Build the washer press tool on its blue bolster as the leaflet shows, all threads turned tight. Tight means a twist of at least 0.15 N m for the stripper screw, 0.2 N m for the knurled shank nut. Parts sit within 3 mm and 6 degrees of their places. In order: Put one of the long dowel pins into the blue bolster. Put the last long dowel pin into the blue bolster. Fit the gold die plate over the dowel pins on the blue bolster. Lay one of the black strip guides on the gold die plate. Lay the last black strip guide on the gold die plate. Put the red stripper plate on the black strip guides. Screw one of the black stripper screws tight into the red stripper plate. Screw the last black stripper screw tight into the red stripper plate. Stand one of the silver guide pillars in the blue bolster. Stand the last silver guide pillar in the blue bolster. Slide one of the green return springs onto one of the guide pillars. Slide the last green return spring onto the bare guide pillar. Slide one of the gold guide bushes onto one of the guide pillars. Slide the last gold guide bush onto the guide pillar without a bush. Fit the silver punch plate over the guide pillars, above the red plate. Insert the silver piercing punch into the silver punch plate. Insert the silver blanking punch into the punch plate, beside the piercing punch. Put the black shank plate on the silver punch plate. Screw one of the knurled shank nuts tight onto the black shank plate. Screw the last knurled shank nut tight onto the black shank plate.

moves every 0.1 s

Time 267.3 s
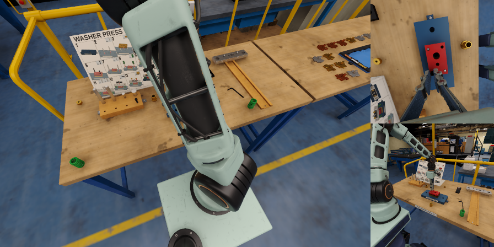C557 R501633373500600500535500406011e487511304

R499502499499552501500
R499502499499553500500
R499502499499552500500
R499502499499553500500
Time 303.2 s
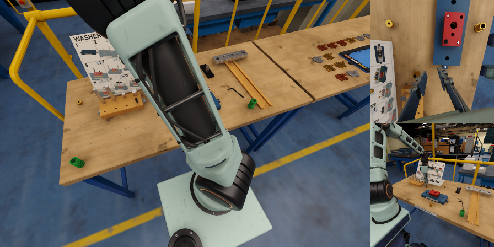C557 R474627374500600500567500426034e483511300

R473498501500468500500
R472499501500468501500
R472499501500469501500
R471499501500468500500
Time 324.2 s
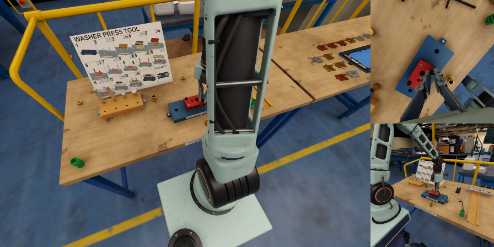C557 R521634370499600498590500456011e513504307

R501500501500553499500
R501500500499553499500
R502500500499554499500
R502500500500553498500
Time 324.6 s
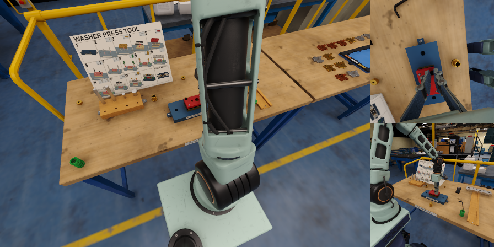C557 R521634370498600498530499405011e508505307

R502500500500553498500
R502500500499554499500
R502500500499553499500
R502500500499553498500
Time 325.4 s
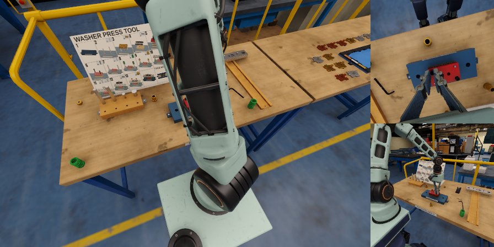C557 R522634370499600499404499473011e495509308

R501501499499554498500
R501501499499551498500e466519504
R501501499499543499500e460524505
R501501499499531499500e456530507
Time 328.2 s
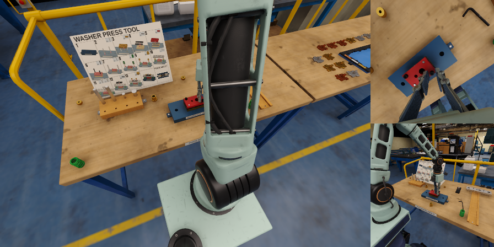C557 R522634370499600498600501504022e511505307

R500500500500446501500e507499501
R500500500501447500500
R500500500501446500500
R500500500500447501500
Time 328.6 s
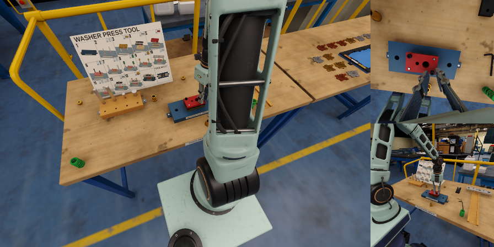C557 R522634370499600498565502576022e515504307

R500500500500447501500
R500500500500446500500
R500500500501447500500
R500500500501447501500
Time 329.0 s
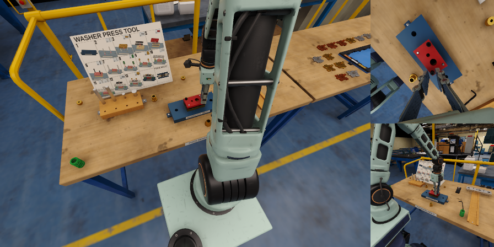C557 R522634370500600498491502600022e519504307

R500500499500446501500
R500500500500447500500
R500500500501448500500
R500500500501447500500
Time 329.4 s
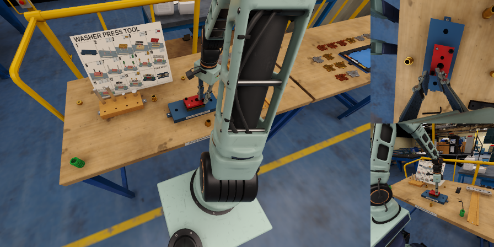C557 R522634370500600498422501563022e523504307

R500500500500449501485
R500500500500461501500
R500500500500474500500
R500500500500483500500e512501499
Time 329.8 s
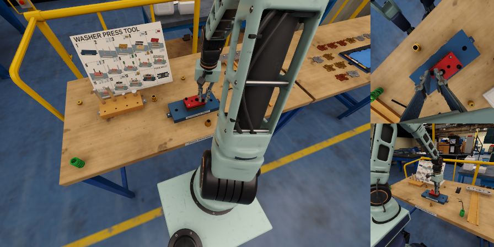C557 R521634370500600499400500508013e526504307

R501500500500491500500
hold
R501500500500500500500
hold
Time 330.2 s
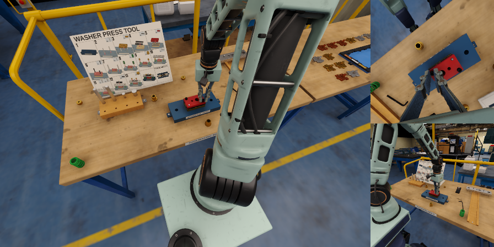C557 R521634370500600499400500500012e528504307

R501500500500503500500
R501500500500516500500
R501500500500531500500
R501500500500544499500
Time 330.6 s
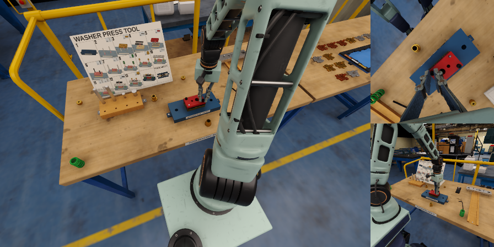C557 R521634370500600499402500522012e527504307

R501500500500551499500
R501500500500554499500
R501500500500554499500
R501500500500554499500
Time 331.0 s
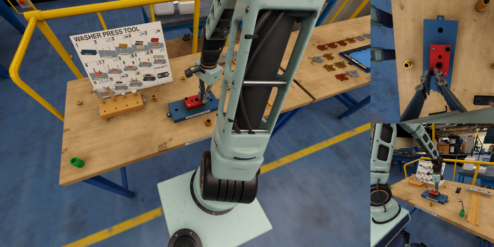C557 R521634370500600499447501584012e524504307

R501500500500553499500
R501500500500553499500
R501500500500554499500
R502500499499554499500
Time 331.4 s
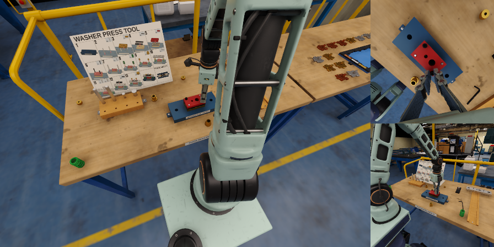C557 R521634370500600499524501597012e520504307

R502500499499553499500
R501500499500553499500
R501500499500553499500
R501500499500554499500
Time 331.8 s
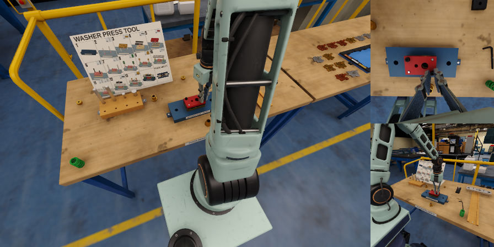C557 R521634370500600499586501550012e517504307

R501500499500554500500
R501500499499553500500
R501500499499553499500
R501500499499554499500
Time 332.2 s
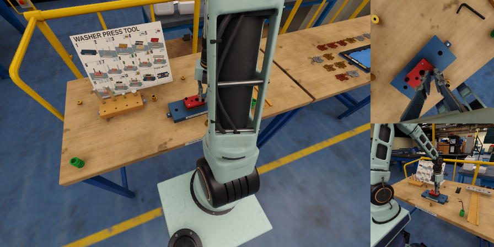C557 R521634370500600498596500473012e513504307

R501500499500554499500
R501500499500553499500
R501500499500554499500
R501500500500553499500
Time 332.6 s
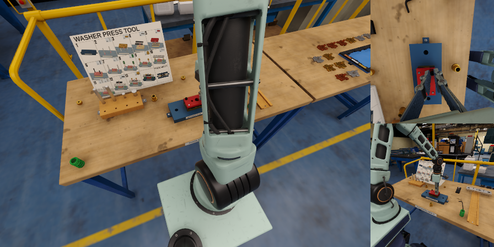C557 R522634370499600499546499411012e509505307

R501500500499553499500
R501500500499554499500e483504502
R501500500500553499500
R501500500500554499500
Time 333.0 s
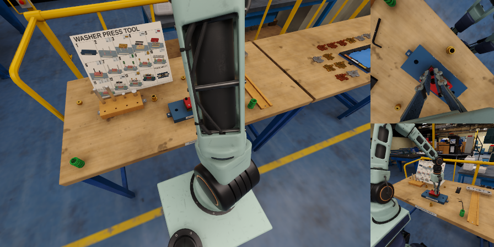C557 R522634370499600499469498405012e503506308

R501500500500554499500
R501500500500553499500
R501500500500553499500
R501500500500553499500
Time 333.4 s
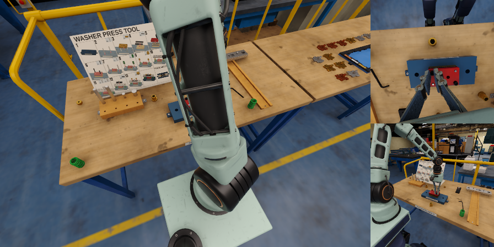C557 R522634370499600499410499456012e496508308

R501500501500554499500
R501500501499554499500e472513504
R501501500499551499500e461521506
R501501500500541498500e457526506
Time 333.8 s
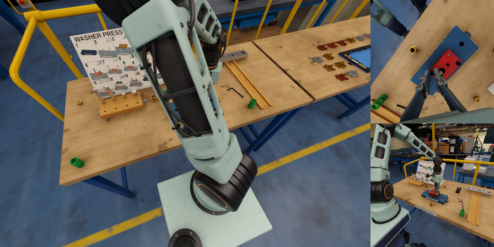C557 R522634370499600499406499534012e484514309

R501501500500528498500e462527505
R501500501500515499500
hold
hold
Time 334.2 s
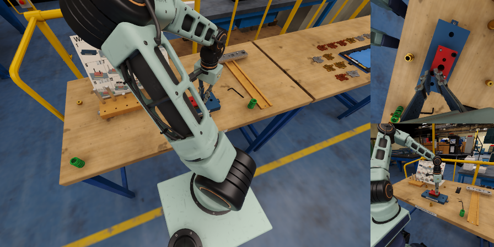C557 R522634370499600499419500558012e475521311

R500500500500500500500
hold
hold
hold
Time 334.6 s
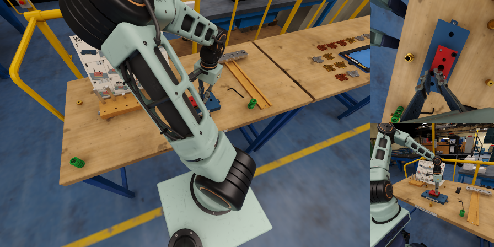C557 R522634370499600499419500558012e475521310

R501500500500485499510e495505501
R501500500500469499500
R501501500500457499500
R501500500500451500500
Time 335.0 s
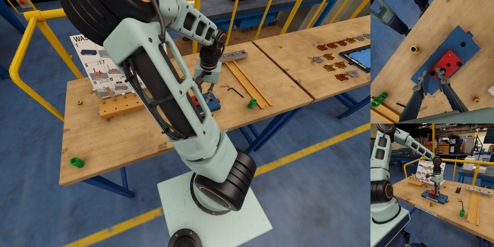C557 R522634370501600499401501513022e476519310

R500500500500447501500
R500500500501446501500
R500499500501446500500
R500499500501447500500
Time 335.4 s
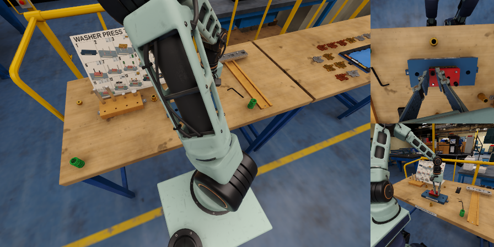C557 R522634370500600500422500437022e488512308

R499500500500447500500
R500500500500447500500
R500500501501447500500
R500500500500447501500
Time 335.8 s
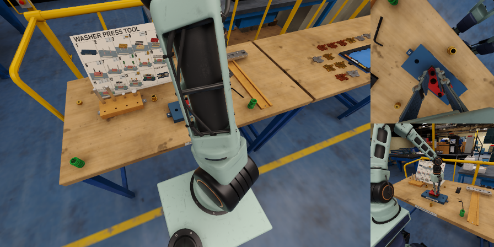C557 R522634370499600500492500400022e497508307

R500500499500447501500
R500500500500447500500
R500500500501446500500
R500499500501446500500
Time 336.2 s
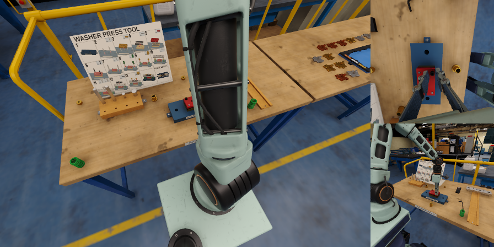C557 R522634370499600500566501425022e505506307

R500500499500447500500
R500500500500448500500
R500500500500448501500
R500500500500447501500
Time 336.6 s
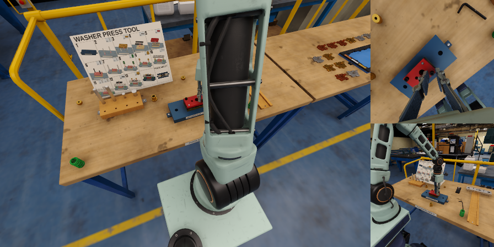C557 R522634370498600498600502494022e510505307

R500500500500446500500
R500500500501446500500
R500500500501447500500
R500500500500446500500
